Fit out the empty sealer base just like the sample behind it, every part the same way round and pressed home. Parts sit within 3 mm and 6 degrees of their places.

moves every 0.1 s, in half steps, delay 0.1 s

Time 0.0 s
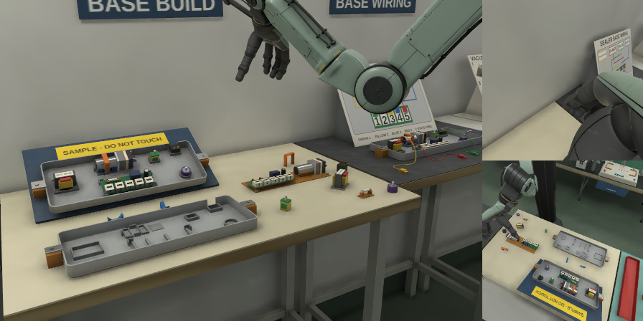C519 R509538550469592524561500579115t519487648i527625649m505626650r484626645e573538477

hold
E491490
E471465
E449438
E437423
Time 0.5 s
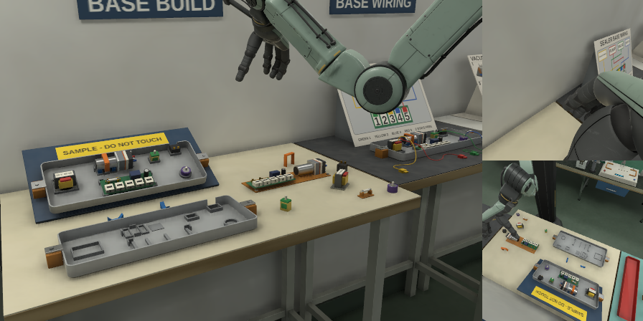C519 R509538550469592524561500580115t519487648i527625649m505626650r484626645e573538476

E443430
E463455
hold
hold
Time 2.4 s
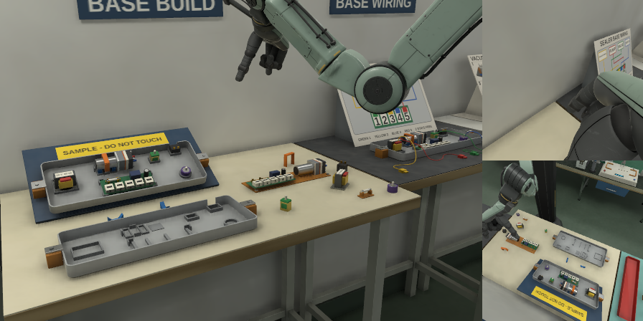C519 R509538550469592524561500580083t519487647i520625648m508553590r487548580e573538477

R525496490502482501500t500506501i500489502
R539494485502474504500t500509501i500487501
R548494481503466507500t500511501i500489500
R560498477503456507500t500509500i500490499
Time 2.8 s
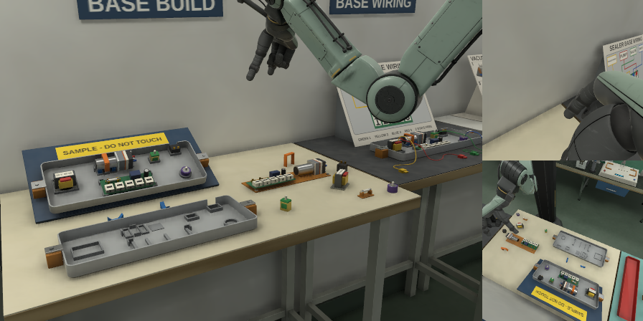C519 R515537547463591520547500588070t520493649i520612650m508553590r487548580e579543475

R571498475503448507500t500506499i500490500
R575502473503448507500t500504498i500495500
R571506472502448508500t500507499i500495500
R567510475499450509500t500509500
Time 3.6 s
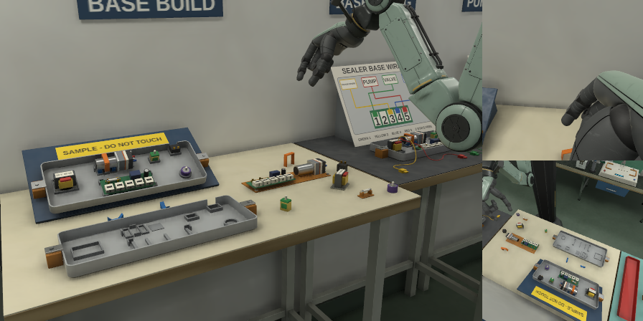C519 R544540535450586488474499597046t520510648i520599650m508553590r487548580e615557465

R560534477496452507500t500502500
R563544477496450507500i500503500r500500501
R563554477496450507500
R559558476494454506500m500501500
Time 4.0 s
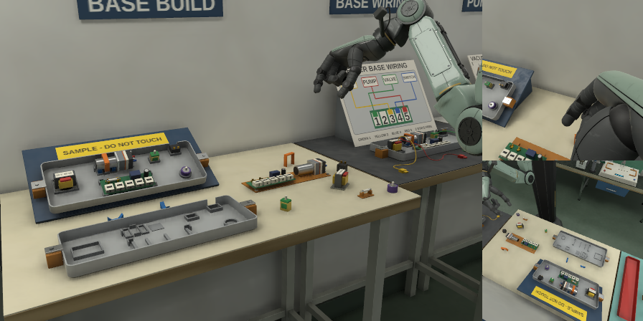C519 R560550528454582466437497578043t520513648i519599650m508552590r487548580e624558460

R552558479492458504500
R541556484493464503500
R532548488496472499500
R523536491497480501500
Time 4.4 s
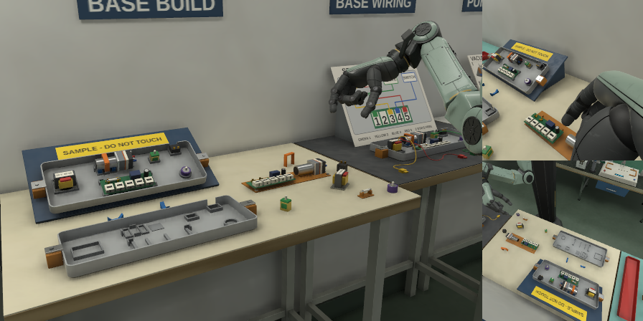C519 R569561524462579453420497560043t520513648i520599650m508553590r487548580e625558460

R516526494498488499500
R508514496498494499500
hold
hold
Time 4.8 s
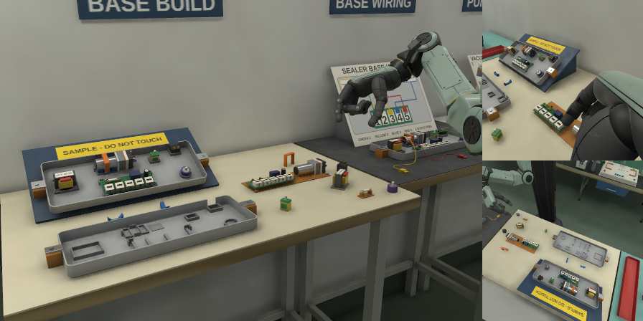C519 R572565523466579449415498553043t520513648i520599650m508553590r487548580e626558461

hold
R500504500
R500516500e499516502
R500532500e499534502
R500546500e500542500
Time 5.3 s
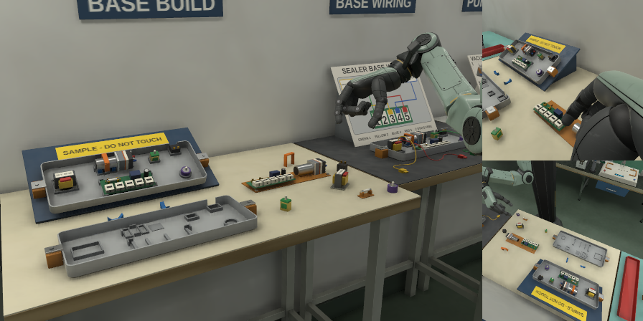C519 R572568523466579449415498553043t520513648i520599650m508553590r487548580e626562461

R500550500e499542497
R500548500e499542497
R500542500e500540500
R500540500e500540500
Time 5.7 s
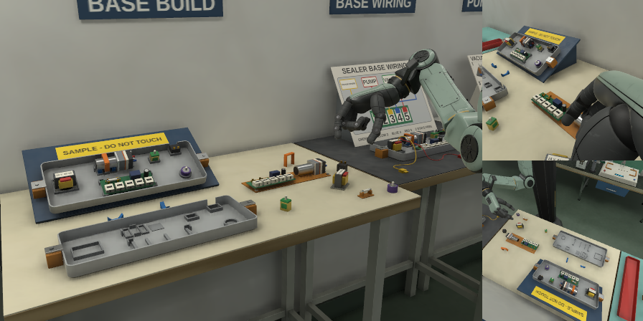C519 R572578523466579449415498553043t520513648i520599650m508553590r487548580e626569460

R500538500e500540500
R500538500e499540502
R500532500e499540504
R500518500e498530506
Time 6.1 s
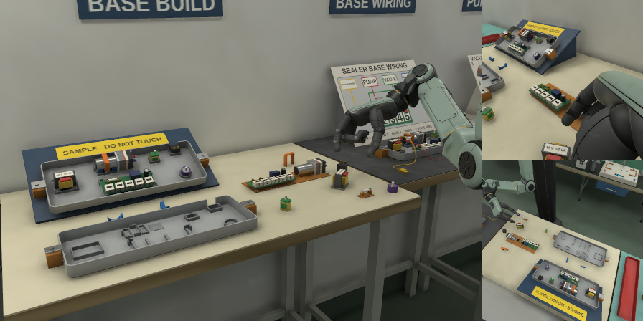C519 R572588523466579449415498553043t520513648i520599650m508553590r487548580e626580460

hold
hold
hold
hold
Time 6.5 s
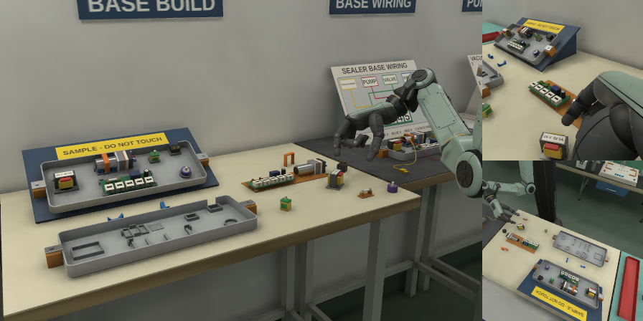C519 R572589523466579449415498553043t520513648i520599650m508553590r487548580e626581461

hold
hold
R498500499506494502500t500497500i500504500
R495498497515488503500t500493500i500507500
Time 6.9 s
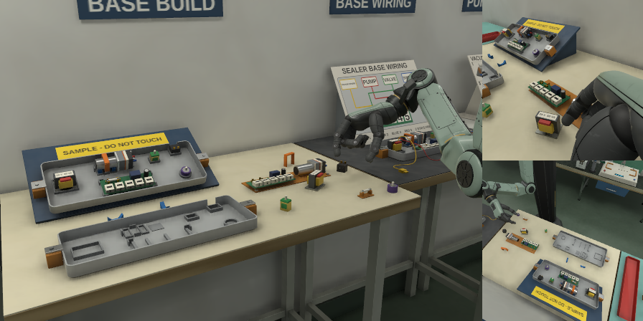C519 R572589523466579449415497553043t520513648i520599650m508553590r487548580e626581461

R492496497521484504500
R491496496526478505500
R488496497534470506500
R484496495540466505500
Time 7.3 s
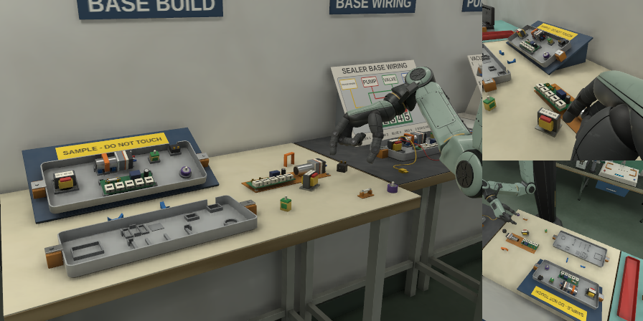C519 R571588523469585457410488541053t520507648i520605650m508553590r487548580e625581461

R483496493543462504500
R481498492546460504500
R481498492546458504500
R483500493545458501500
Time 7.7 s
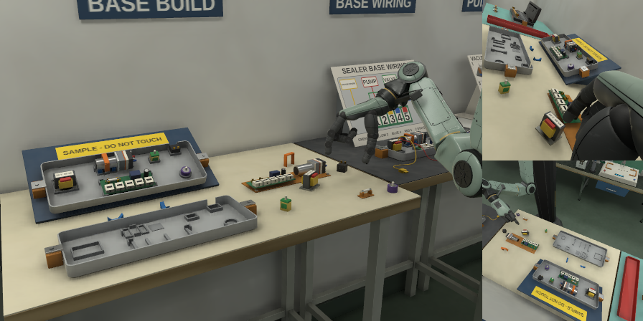C519 R567588522476596483403476502053t520507648i520606650m508553590r487548580e624581462

R483502493547458502500
R483502493546458504500
R484504492543458507500
R486506493544458510500
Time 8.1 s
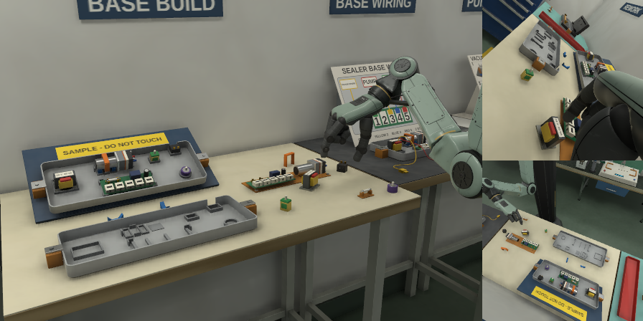C519 R563589522476597506408479467053t520506648i520606650m508553590r487548580e623581461

R487508494543460511500
R489510495540462512500
R491510496533466512500
R492508497527470513500
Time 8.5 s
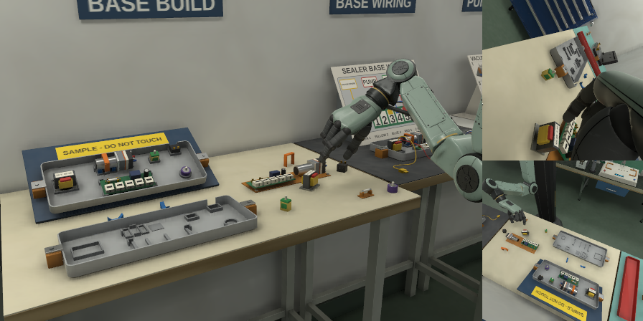C519 R559590521461587530427490433053t520506648i520606650m508553590r487548580e624582456

R496508499522474514500
R497508501517478511500
R498506499512484508500
R498504499508490505500
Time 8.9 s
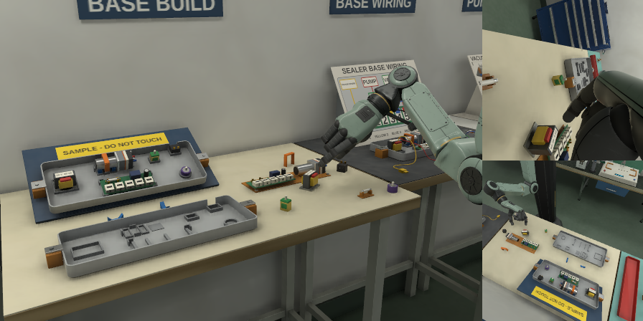C519 R558591521448579534440495420053t520506648i520606650m508553590r487548580e625582455

R498502499505494503500
hold
hold
R472506499500502500500t500504500i500498500
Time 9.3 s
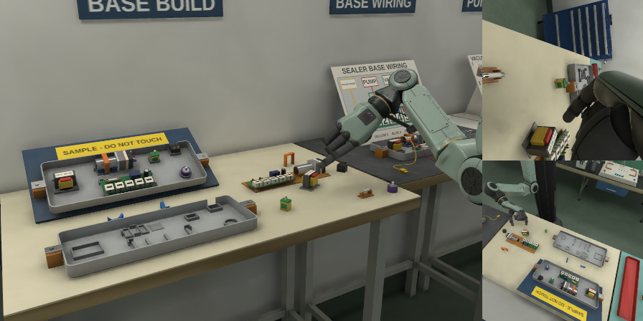C519 R557592521444576534445497417053t520506648i520606650m508553590r487548580e625582454

R445514497t500507500i500494500
R441524495t500507500
R450530496499502502500t500506500i500494500
R469530496t500505500i500495500
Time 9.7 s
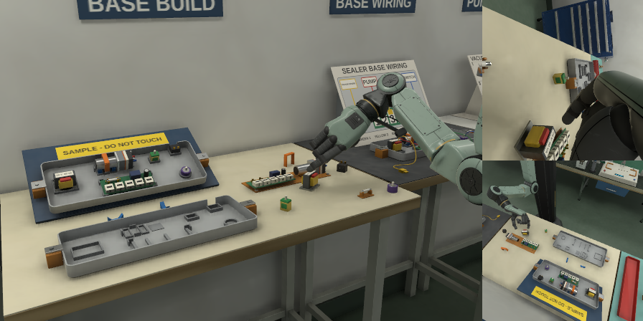C519 R547596520445576534444497417044t520513648i520600650m508553590r487548580e624582455

R487526498i500495500
R496520499t500504500i500495500
R500514500t500504500i500495500
R501508498t500504500i500495500
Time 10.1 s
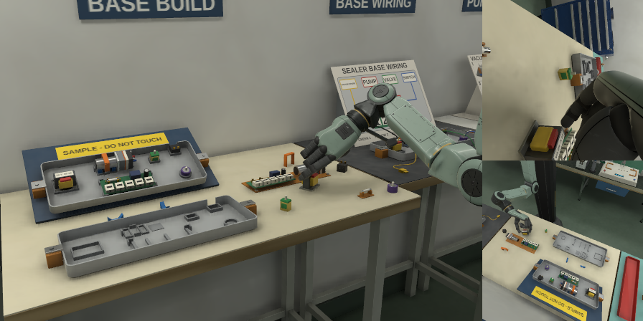C519 R544601520444576534444496418036t520518648i520594650m508553590r487548580e624582454

Rt500503500i500495500
R500500500t500503500i500495500
Rt500503500i500495500
Rt500499500i500496500
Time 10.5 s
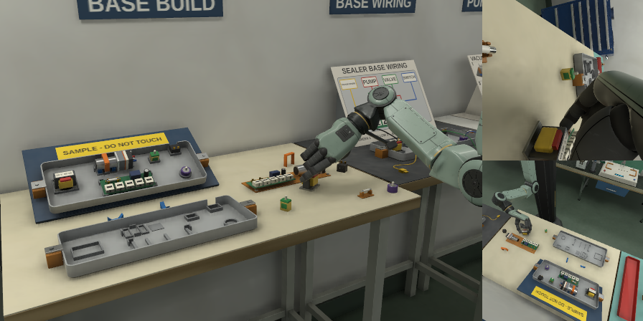C519 R544602520444575535444496418030t519521648i520588650m508553590r487548580e624582453

Ri500496500
Rt500506499i500495499m500500499r500500499
Rt501519497i502484496m500500496r500500497
Rt502529494i504474493r500500496
Rt503530493i505472492m500500496
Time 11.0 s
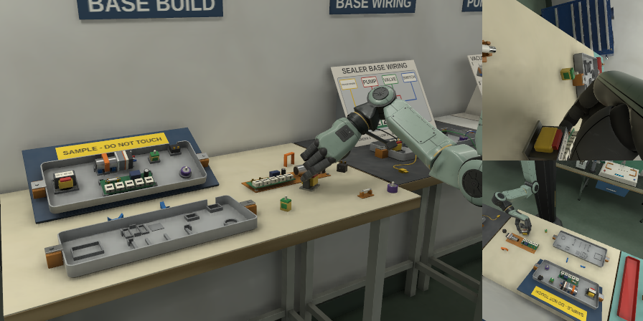C519 R544602520444575535443496418026t519523648i520584650m508553586r487548577e624582453

Rt503531492i505471491m500500496r500500497
Ri504470491m500500496r500500497
R501498498m500500496r500500497
R497486498m500500496r500501497
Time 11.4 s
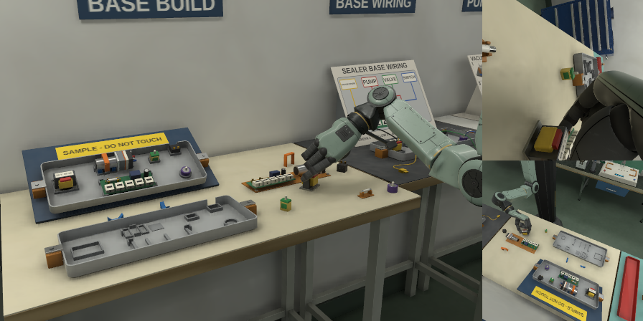C519 R544602520444575534444496418026t519524648i520584650m508553582r487549574e624582453

R490474493m500500496r500501497
R475464484500504500500
R457458471500506500500t502530492m500501497r500501497
R438460457502506501500
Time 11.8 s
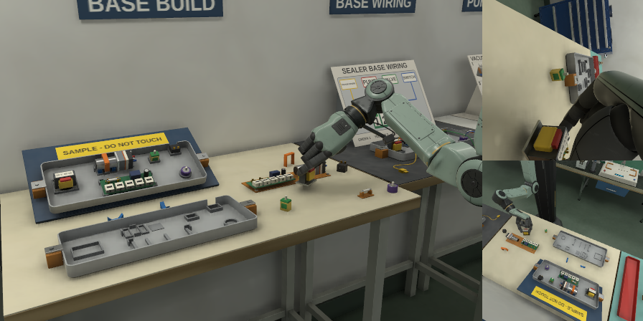C519 R540596517445576535442496419026t520524648i520584650m508553578r487550570e624582454

R423468447502508501500
R412476440499510502500r500502499
R408480440499510502500
R407484437501508503500
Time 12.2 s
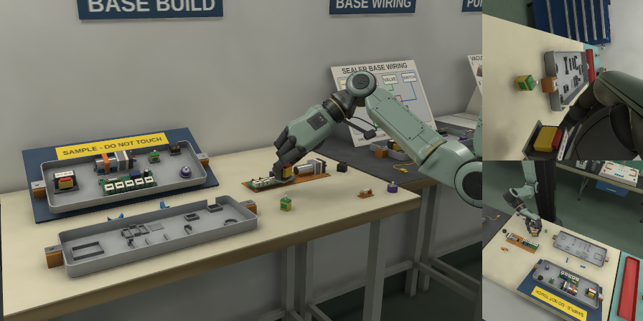C519 R522590506448576539436497423026t520524648i520584650m508554576r487551568e622582453

R404486435501508503500
R402490434499510502500
R400492434499510502500
R396492432501510503500
